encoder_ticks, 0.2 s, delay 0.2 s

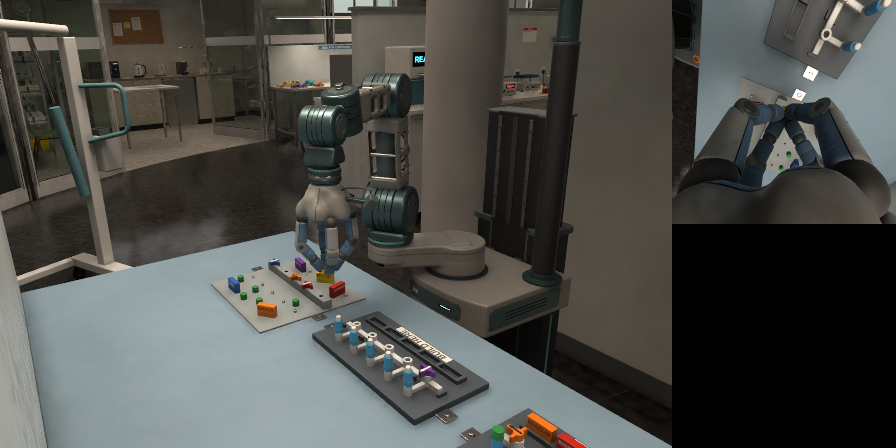R joints 27 -59 -2 104 0 78 51, 474 92 104, 0 0 -100, 94 -33 0, 8, tips 0 -13 157, 14 0 157, 0 14 157, -13 0 157. Torso joints 495. Base. Camera 928 916 502, -47 -82 -32, -86 51 -3
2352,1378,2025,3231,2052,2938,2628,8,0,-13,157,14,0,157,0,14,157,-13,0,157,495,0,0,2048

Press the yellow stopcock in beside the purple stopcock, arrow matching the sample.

2299,1349,2080,3154,2057,2958,2290,0,0,-2,151,-4,0,147,0,-3,147,4,0,147,495,0,0,2048
